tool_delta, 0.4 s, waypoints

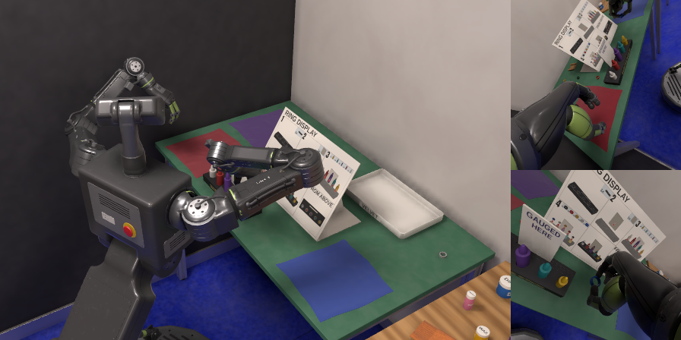R -12 1200 1531, 5 100 2, 85 -5 52, 9, tips 17 31 106, 18 63 108, 6 45 65, -10 42 57, -21 41 52. L -330 1140 1872, -1 100 -1, -98 -1 21, 36, tips 14 -22 124, 21 -72 125, 4 -73 125, -10 -38 59, -21 -38 54. Base. Camera 1347, 0 59 81, 100 -1 0

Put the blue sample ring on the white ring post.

R654474503501502481491t500504499i501496498m500500500r500499500l501499501 L500500500500500500499t500501500i500500500m500500500r500500500l500500500 B500500500
